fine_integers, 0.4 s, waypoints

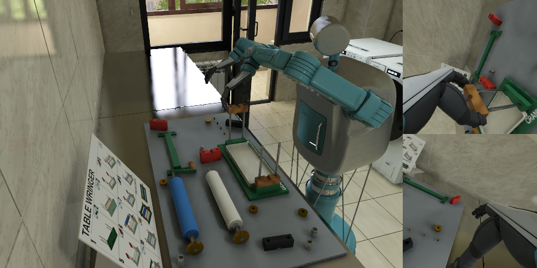R 446 -372 181, 17 22 -96, 97 -20 12, 96, tips 15 -21 118, 21 115 119, 5 115 120. L 479 -36 207, 0 51 -86, -100 -1 -1, 78, tips 15 -3 124, 21 -95 125, 4 -96 126. Base. Camera 883 991 713, -21 -84 -50, -97 25 -2
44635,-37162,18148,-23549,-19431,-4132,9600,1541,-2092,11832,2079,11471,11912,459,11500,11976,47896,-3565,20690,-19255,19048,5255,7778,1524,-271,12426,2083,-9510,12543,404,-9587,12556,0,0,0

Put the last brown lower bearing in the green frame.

44632,-37185,18129,-23546,-19428,-4132,9600,1560,-2100,11829,2082,11486,11887,460,11489,11981,47922,-3520,12933,-19265,19040,5245,6325,1737,-3880,12037,2023,-6926,12542,426,-8326,12529,0,-1,-1
